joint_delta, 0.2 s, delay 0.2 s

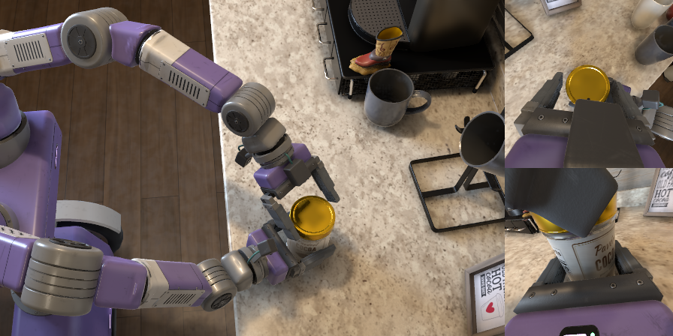R joints 24 51 10 96 126 44 4, 675 -184 43, 89 44 -14, 44 -90 0, 81. L joints -20 65 19 47 -21 39 -19, 662 -187 130, 45 -54 -71, -77 -64 0, 94. Torso joints 195. Camera 511 -663 1099, 5 51 -86, 100 -9 0

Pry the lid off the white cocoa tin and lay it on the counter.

R500501500499499500501490 L493517500470500511497480
